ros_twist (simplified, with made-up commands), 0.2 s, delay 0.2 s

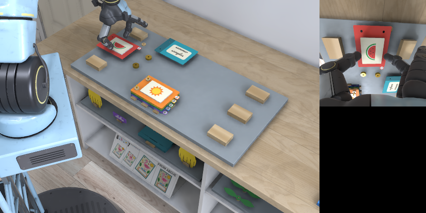R 403 469 67, 5 3 -100, 84 53 6, 62, tips 0 -44 168, 30 121 161, 0 42 171, -30 124 157. Camera 183 -741 973, 21 66 -72, 95 -31 0

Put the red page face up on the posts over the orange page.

twist: {linear: {x: -0.001, y: -0.002, z: -0.034}, angular: {x: 0.00, y: 0.00, z: 0.00}}
gripper: {position: 0.058}
thumb: {thumb_x: 0.000, thumb_y: 0.014, thumb_z: -0.006}
index: {index_x: 0.000, index_y: 0.000, index_z: 0.000}
middle: {middle_x: 0.000, middle_y: -0.015, middle_z: -0.004}
ring: {ring_x: 0.000, ring_y: 0.000, ring_z: 0.000}
